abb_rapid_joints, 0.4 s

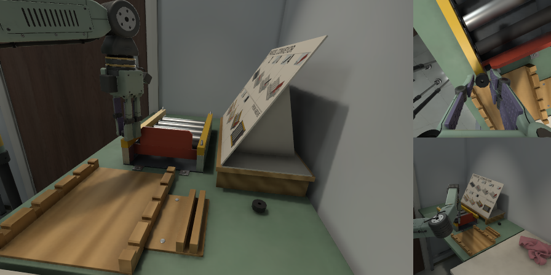R joints 53 102 -76 109 -74 99 -9, 680 25 88, 1 0 -100, 92 -39 1, 32. Torso joints 571. Base. Camera 932 -431 268, -10 93 -36, 99 13 7
MoveAbsJ [52.9,102.2,-76.2,108.7,-74.3,98.8,-8.7], vmax, fine, tool0;
g_MoveTo 32.1;
Set_torso [571.1];
Set_base [0.0,0.0,0.0];

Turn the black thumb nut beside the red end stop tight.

MoveAbsJ [53.7,106.5,-79.3,108.5,-71.2,94.8,30.5], vmax, fine, tool0;
g_MoveTo 20.1;
Set_base [0.1,-0.2,0.0];
